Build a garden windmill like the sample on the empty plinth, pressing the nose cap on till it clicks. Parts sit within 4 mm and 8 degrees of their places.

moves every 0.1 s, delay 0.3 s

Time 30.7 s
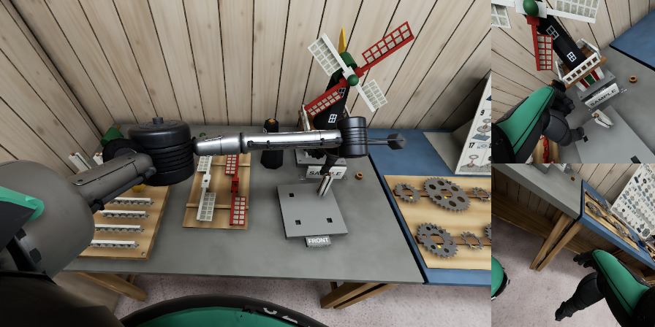C550 R615666222500600500529500596096t515488623i521606624m504606625r487607622l472604602e541587167 L549615351501600502495502400026t515481624i515425626m507456574r490460565l478461559e462566314 E517549

L443495507500518501500e433487490
L443496507499518500500e436483485
L443496507499518500500
L443497507499518500500
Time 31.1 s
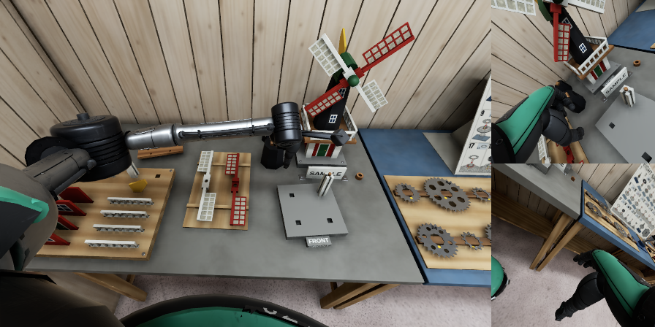C550 R615666222500600500529500596096t515488623i521606624m504606625r487607622l472604602e541587167 L526612353501600501470502405026t515481624i515425626m507456574r490460566l479461560e433565314 E517549

L442497507500518500500
L442498507500518500500
L443500507499518500500
L443500507499518500500
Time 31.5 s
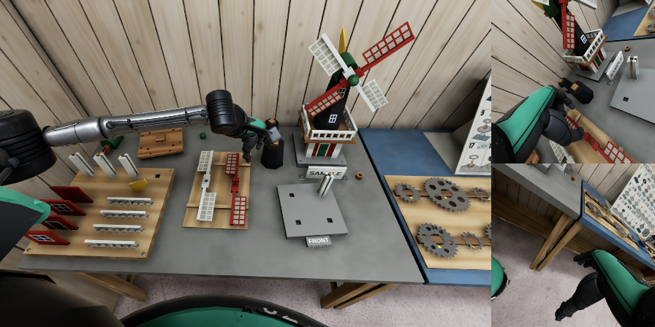C550 R615666222500600500529500596096t515488623i521606624m504606625r487607622l472604602e541587167 L505610356501600501449501414026t515481624i515425626m507456574r490460566l479461560e408557307 E517549

L443500508499517500500
L443500508500517500500
L443501507500518500500
L443502507500518500500
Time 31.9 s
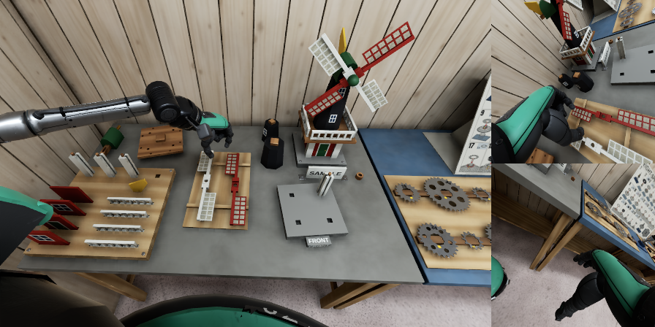C550 R615666222500600500529500596096t515488623i521606624m504606625r487607622l472604602e541587167 L478610359501600501427501432026t515481624i515425626m507456574r490460566l479461560e391548294 E517549

L444502507499518500500
L444504507499518500500
L444504507500519500500
L444506506500519500500
